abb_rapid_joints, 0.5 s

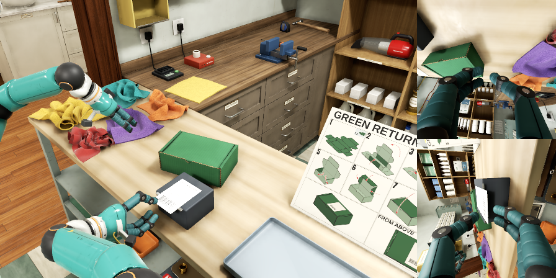R joints 143 43 -94 133 30 -87 -68, 517 69 947, 89 33 -32, -29 -12 -95, 25, tips 0 -22 145, 12 20 146, -12 21 147. L joints 140 100 -75 110 89 -89 -32, 554 364 1030, 55 10 -83, -27 96 -6, 10, tips 0 14 146, 12 -13 146, -12 -12 147. Torso joints 299. Base. Camera 377 -541 1555, 38 75 -55, 89 -46 -2
T_ROB_R: MoveAbsJ [142.5,43.5,-94.3,132.5,29.9,-87.3,-68.3], vmax, fine, tool0;
T_ROB_R: g_MoveTo 25.0;
T_ROB_R: Set_thumb [0.0,-21.7,145.4];
T_ROB_R: Set_index [11.5,20.1,146.5];
T_ROB_R: Set_middle [-11.5,20.7,146.7];
T_ROB_L: MoveAbsJ [139.7,100.3,-74.9,110.2,89.0,-89.3,-32.4], vmax, fine, tool0;
T_ROB_L: g_MoveTo 9.9;
T_ROB_L: Set_thumb [0.0,14.2,145.7];
T_ROB_L: Set_index [11.5,-13.1,146.5];
T_ROB_L: Set_middle [-11.5,-12.4,146.6];
Set_torso [298.6];
Set_base [0.0,0.0,0.0];

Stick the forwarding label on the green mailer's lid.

T_ROB_R: MoveAbsJ [139.6,41.3,-97.3,127.4,21.9,-85.6,-67.6], vmax, fine, tool0;
T_ROB_R: g_MoveTo 24.7;
T_ROB_R: Set_thumb [0.0,-21.9,145.5];
T_ROB_R: Set_index [11.5,20.3,146.5];
T_ROB_R: Set_middle [-11.5,21.3,146.3];
T_ROB_L: g_MoveTo 10.4;
T_ROB_L: Set_thumb [0.0,14.5,145.8];
T_ROB_L: Set_index [11.5,-13.4,146.6];
T_ROB_L: Set_middle [-11.5,-13.5,146.7];
Set_base [0.2,-0.1,0.0];
